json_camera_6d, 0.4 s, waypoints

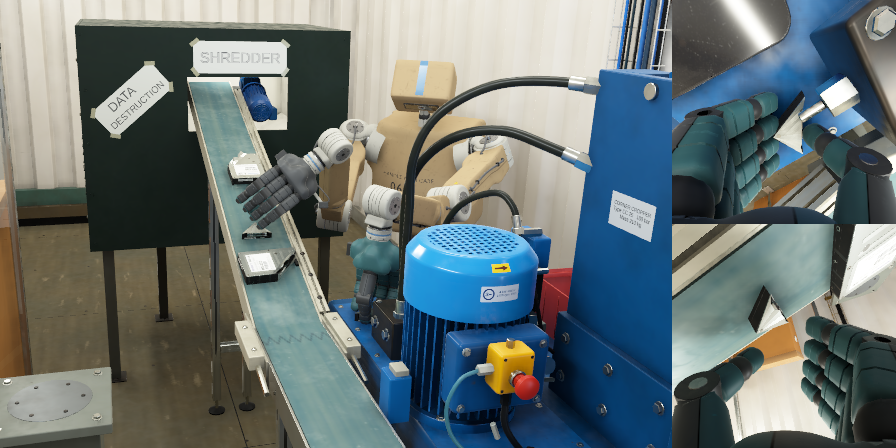R -210 -41 1924, -79 62 0, 4 5 -100, 48, tips 0 -39 181, 43 35 184, 14 35 184, -14 35 184, -43 35 184. L 84 203 1772, -9 95 28, -33 24 -91, 29, tips 0 37 181, 43 -17 184, 14 -18 184, -14 -17 184, -43 -17 184. Camera 742, 3 -96 -29
{"right": {"position": [-0.210, -0.041, 1.924], "rotation": [0.617, 0.785, 0.064, 0.039, 0.050, -0.998], "gripper": 0.048, "thumb": [0.000, -0.039, 0.181], "index": [0.043, 0.035, 0.184], "middle": [0.014, 0.035, 0.184], "ring": [-0.014, 0.035, 0.184], "little": [-0.043, 0.035, 0.184]}, "left": {"position": [0.084, 0.203, 1.772], "rotation": [0.939, 0.178, -0.294, -0.331, 0.239, -0.913], "gripper": 0.029, "thumb": [0.000, 0.037, 0.181], "index": [0.043, -0.017, 0.184], "middle": [0.014, -0.018, 0.184], "ring": [-0.014, -0.017, 0.184], "little": [-0.043, -0.017, 0.184]}}

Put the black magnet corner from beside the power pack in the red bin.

{"right": {"position": [-0.210, -0.041, 1.924], "rotation": [0.617, 0.785, 0.064, 0.039, 0.050, -0.998], "gripper": 0.048, "thumb": [0.000, -0.038, 0.181], "index": [0.043, 0.036, 0.184], "middle": [0.014, 0.035, 0.184], "ring": [-0.014, 0.036, 0.184], "little": [-0.043, 0.035, 0.184]}, "left": {"position": [0.083, 0.203, 1.772], "rotation": [0.939, 0.180, -0.294, -0.332, 0.238, -0.913], "gripper": 0.011, "thumb": [0.000, 0.024, 0.177], "index": [0.043, -0.012, 0.182], "middle": [0.014, -0.012, 0.182], "ring": [-0.014, -0.012, 0.182], "little": [-0.043, -0.012, 0.182]}}
